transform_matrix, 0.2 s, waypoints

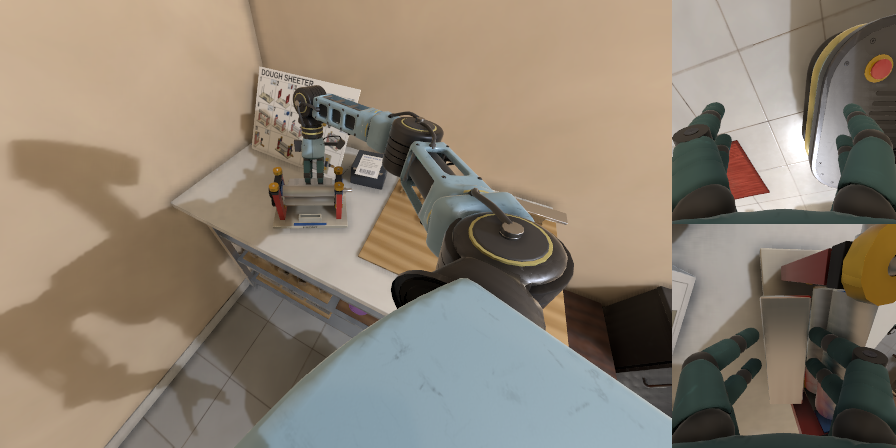R 545 -391 887, -16 16 -97, -71 67 23, 47, tips 18 -32 130, 19 32 131, -19 32 131, -19 -33 131. L 93 290 374, 0 0 -100, 0 -100 0, 112, tips 19 66 131, 19 -66 131, -19 -66 131, -19 66 131. Base. Head -44 52. Camera 106 -54 1355, 44 -43 -78, -70 -72 0
right matrix: -0.688 -0.708 -0.162 0.545 -0.726 0.669 0.161 -0.391 -0.005 0.228 -0.974 0.887; gripper: 0.047; thumb: 0.018 -0.032 0.130; index: 0.019 0.032 0.131; middle: -0.019 0.032 0.131; ring: -0.019 -0.033 0.131
left matrix: 1.000 -0.001 -0.003 0.093 -0.001 -1.000 0.002 0.290 -0.003 -0.002 -1.000 0.374; gripper: 0.112; thumb: 0.019 0.066 0.131; index: 0.019 -0.066 0.131; middle: -0.019 -0.066 0.131; ring: -0.019 0.066 0.131
base: 0.000 0.000 0.000
head: -0.774 0.899

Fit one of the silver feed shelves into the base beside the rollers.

right matrix: -0.688 -0.707 -0.161 0.545 -0.726 0.669 0.161 -0.392 -0.006 0.228 -0.974 0.894; gripper: 0.049; thumb: 0.018 -0.031 0.130; index: 0.019 0.034 0.131
left matrix: 1.000 -0.001 -0.003 0.093 -0.001 -1.000 0.003 0.290 -0.003 -0.003 -1.000 0.374
